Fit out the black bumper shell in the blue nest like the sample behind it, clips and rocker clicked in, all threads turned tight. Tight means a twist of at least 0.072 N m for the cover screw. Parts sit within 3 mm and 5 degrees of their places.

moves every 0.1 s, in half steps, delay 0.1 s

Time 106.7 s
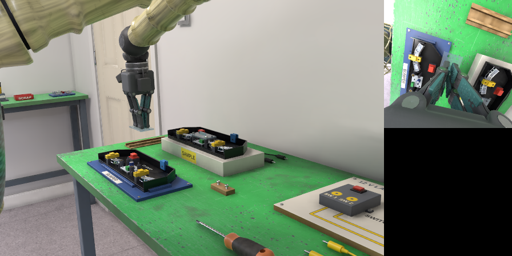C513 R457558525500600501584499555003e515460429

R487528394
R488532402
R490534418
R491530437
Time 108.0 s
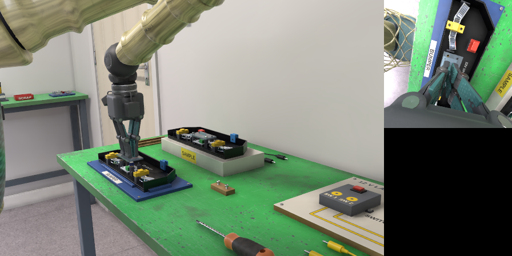C513 R454569494500600500583500555003e522460409

R500502500
hold
hold
hold
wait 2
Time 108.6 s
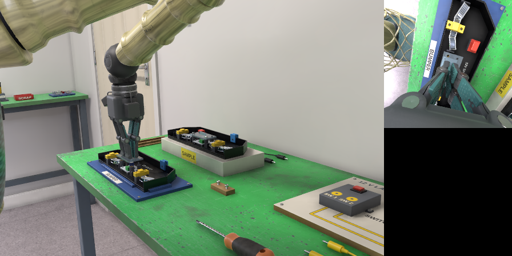C513 R454570494500600500584500555003e522460409

R499504498
R499506496
R499506498
R500504500
R500506500
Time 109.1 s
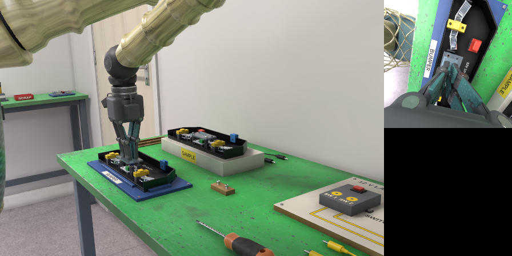C513 R454571493500600500584500555003e522460410

R500506500
R500504500
R500504500
hold
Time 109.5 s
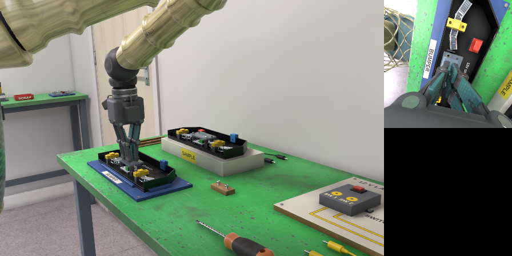C513 R454572493500600500584500555003e522461410

hold
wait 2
R498502501
R498506501
hold
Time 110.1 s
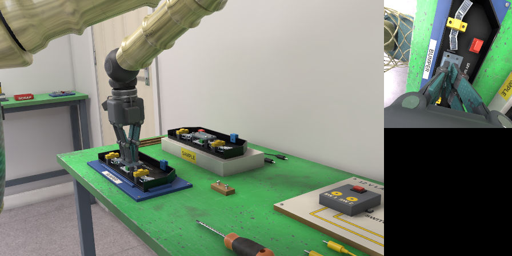C513 R454573493500600500584500555003e522461410

R500502500
hold
hold
R500502500500502500514
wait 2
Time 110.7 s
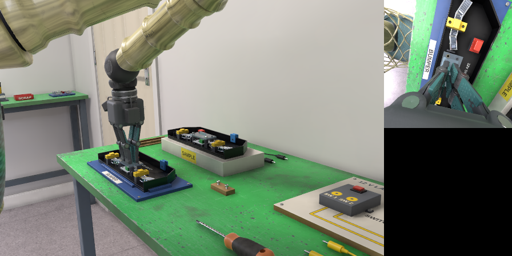C513 R454573493500600500584500554011e522462410

hold
hold
hold
R500496500
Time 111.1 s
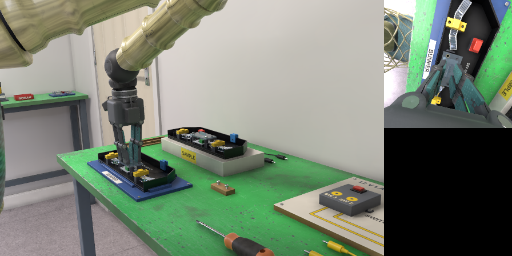C513 R454573493500600500584500554019e522461410

R501484497e500498494
R507468495500506500500e501488480
R517456489500516500500
R536458477500532500500
